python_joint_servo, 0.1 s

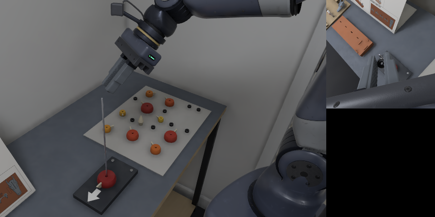R joints -24 11 95 42 58 105, 402 289 332, 8 65 -76, 99 -14 -2, 14. Torso joints 466. Base. Camera -69 516 661, 62 -51 -60, -58 -81 8
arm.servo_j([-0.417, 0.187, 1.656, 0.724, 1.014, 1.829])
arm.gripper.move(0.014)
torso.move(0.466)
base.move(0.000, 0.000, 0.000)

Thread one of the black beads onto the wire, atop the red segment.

arm.servo_j([-0.425, 0.190, 1.654, 0.723, 1.008, 1.835])
arm.gripper.move(0.000)
